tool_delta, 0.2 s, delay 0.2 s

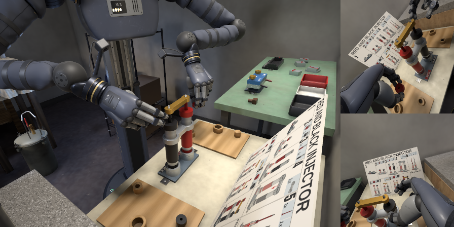R -52 243 455, 65 63 43, 55 0 -84, 51, tips 15 14 124, 24 80 125, 6 80 125, -10 40 66, -21 39 59. L 76 308 646, 0 100 -1, -37 1 93, 19, tips 15 -29 124, 23 -63 125, 6 -63 125, -10 -40 60, -21 -40 54. Base. Camera 475, -3 47 88, 100 6 0

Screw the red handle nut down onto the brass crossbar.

R451501534497507501499t500500500i500500500m500500500r500500500l500500500 L539467422499500483485t501487497i499507498m500506497r500499497l500499498 B500500500
